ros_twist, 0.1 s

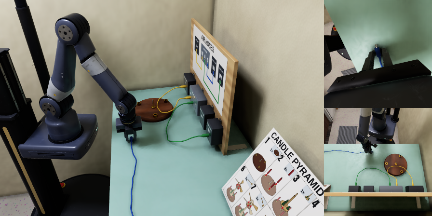R 376 -9 19, -5 21 -98, 98 22 0, 26. Base. Camera 635 -925 776, -10 84 -54, 100 9 -4

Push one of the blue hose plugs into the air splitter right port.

twist: {linear: {x: 0.000, y: 0.001, z: -0.008}, angular: {x: 0.00, y: 0.00, z: 0.00}}
gripper: {position: 0.026}
cmd_vel: {linear: {x: 0.000, y: 0.000}, angular: {z: 0.00}}
